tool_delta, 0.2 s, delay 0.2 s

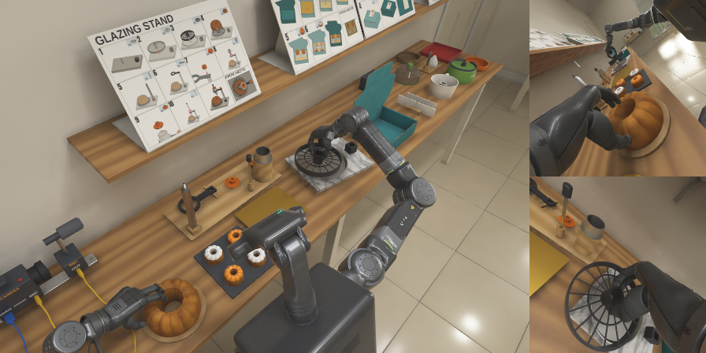R 201 843 1004, -1 100 -1, -72 0 70, 30, tips 16 23 124, 24 67 125, 6 67 125, -10 43 56, -22 42 50. L -297 896 426, 28 90 34, -57 44 -69, 67, tips 15 -6 124, 24 -88 126, 6 -88 125, -10 -40 66, -21 -39 60. Base. Camera 987, 0 69 72, 100 0 0

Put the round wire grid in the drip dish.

R424524515499499501486t502519495i499490497m500492497r500500500l500500500 L500500500500500500501t500500500i500500500m500500500r499500500l500500500
